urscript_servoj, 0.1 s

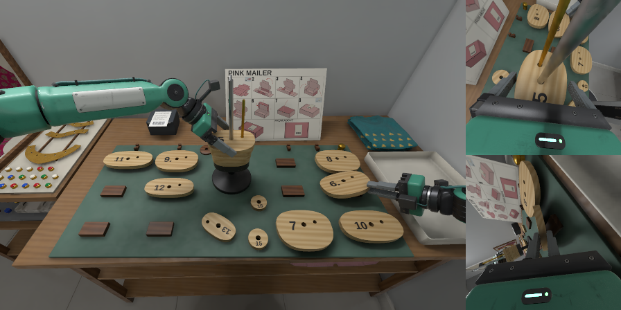R joints 35 90 -65 106 -18 23 -4, 533 -441 870, 62 62 -49, -34 -35 -87, 15. L joints 97 35 -103 95 127 -45 140, 614 9 997, -1 -71 -71, -99 -7 9, 110. Torso joints 602. Base. Head 0 44. Camera 137 -2 1397, 72 0 -70, 0 -100 0
servoj([0.6158, 1.5707, -1.1296, 1.8486, -0.3181, 0.4093, -0.0748]) # right
rq_move(219) # right
servoj([1.7003, 0.6026, -1.7922, 1.6525, 2.2188, -0.7929, 2.4387]) # left
rq_move(0) # left
set_torso([0.602])
set_base([0.000, 0.000, 0.0000])
set_head([0.0033, 0.7656])

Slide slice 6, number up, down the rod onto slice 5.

servoj([0.6210, 1.5805, -1.1238, 1.8589, -0.3367, 0.4106, -0.0487]) # right
rq_move(252) # right
servoj([1.7071, 0.6046, -1.7885, 1.6536, 2.2215, -0.7998, 2.4425]) # left
set_base([0.000, 0.000, -0.0001])
set_head([0.0058, 0.7670])
